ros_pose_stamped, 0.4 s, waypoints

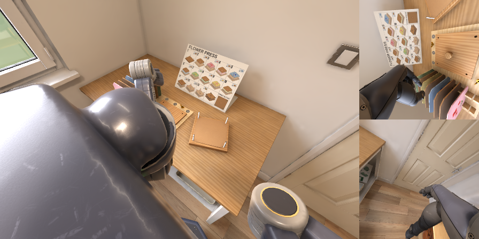R 421 -256 1054, 0 0 -100, 100 0 0, 96, tips 15 -12 123, 21 106 124, 4 106 125, -13 107 122, -28 104 102. L 269 661 1045, -20 74 -64, -95 1 31, 4, tips 14 -34 124, 15 -61 126, 6 -43 74, -10 -40 66, -21 -39 59. Base. Head 58 50. Camera 74 67 1506, 34 54 -77, 85 -53 0
right_pose: {position: {x: 0.4208, y: -0.2560, z: 1.0540}, orientation: {x: -0.707, y: -0.707, z: 0.001, w: 0.001}}
right_gripper: {position: 0.0960}
right_thumb: {thumb_x: 0.0149, thumb_y: -0.0120, thumb_z: 0.1231}
right_index: {index_x: 0.0211, index_y: 0.1056, index_z: 0.1242}
right_middle: {middle_x: 0.0039, middle_y: 0.1063, middle_z: 0.1253}
right_ring: {ring_x: -0.0125, ring_y: 0.1067, ring_z: 0.1216}
right_little: {little_x: -0.0282, little_y: 0.1044, little_z: 0.1022}
left_pose: {position: {x: 0.2692, y: 0.6613, z: 1.0455}, orientation: {x: -0.590, y: 0.686, z: 0.384, w: 0.183}}
left_gripper: {position: 0.0037}
left_thumb: {thumb_x: 0.0145, thumb_y: -0.0336, thumb_z: 0.1239}
left_index: {index_x: 0.0154, index_y: -0.0610, index_z: 0.1257}
left_middle: {middle_x: 0.0058, middle_y: -0.0434, middle_z: 0.0741}
left_ring: {ring_x: -0.0100, ring_y: -0.0400, ring_z: 0.0660}
left_little: {little_x: -0.0214, little_y: -0.0390, little_z: 0.0593}
base: {forward: 0.0000, left: 0.0000, turn_left: 0.000}
head: {pan: 1.010, tilt: 0.873}

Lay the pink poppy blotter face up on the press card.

right_pose: {position: {x: 0.4206, y: -0.2561, z: 1.0541}, orientation: {x: -0.707, y: -0.707, z: 0.001, w: 0.000}}
left_pose: {position: {x: 0.1731, y: 0.7852, z: 1.0274}, orientation: {x: -0.734, y: 0.576, z: 0.301, w: 0.197}}
left_gripper: {position: 0.0043}
left_thumb: {thumb_x: 0.0145, thumb_y: -0.0334, thumb_z: 0.1239}
left_index: {index_x: 0.0151, index_y: -0.0612, index_z: 0.1257}
left_middle: {middle_x: 0.0057, middle_y: -0.0433, middle_z: 0.0740}
left_ring: {ring_x: -0.0100, ring_y: -0.0400, ring_z: 0.0659}
left_little: {little_x: -0.0211, little_y: -0.0391, little_z: 0.0589}
